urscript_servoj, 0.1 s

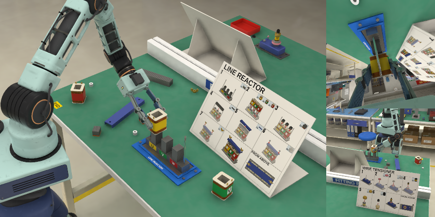R joints -30 49 10 106 -58 73 -21, 454 67 138, 18 -80 -57, 98 22 0, 55. Torso joints 410. Base. Camera -105 -1092 1165, 36 71 -61, 89 -45 0
servoj([-0.5291, 0.8488, 0.1659, 1.8550, -1.0168, 1.2807, -0.3707])
rq_move(153)
set_torso([0.410])
set_base([0.000, 0.000, 0.0000])

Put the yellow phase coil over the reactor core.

servoj([-0.5188, 0.8654, 0.1868, 1.8479, -1.0291, 1.2926, -0.3540])
rq_move(188)
set_torso([0.411])
